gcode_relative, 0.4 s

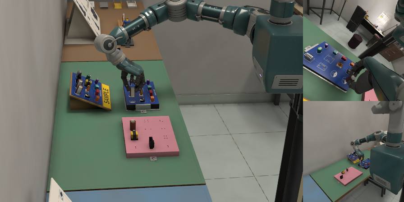R 527 -241 86, 0 -1 -100, -100 -6 0, 14, tips 15 31 124, 23 59 125, 6 60 125, -11 43 56, -22 42 51. Base. Camera 575 1558 954, -6 -89 -46, -100 6 3

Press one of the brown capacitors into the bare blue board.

G91 G1 X0.3 Y-0.3 Z-2.2 A0.0 B0.0 C0.0 S0.2
M100 (thumb) -1.1 -4.7 2.0
M100 (index) 0.7 2.6 1.2
M100 (middle) -0.4 1.9 0.4
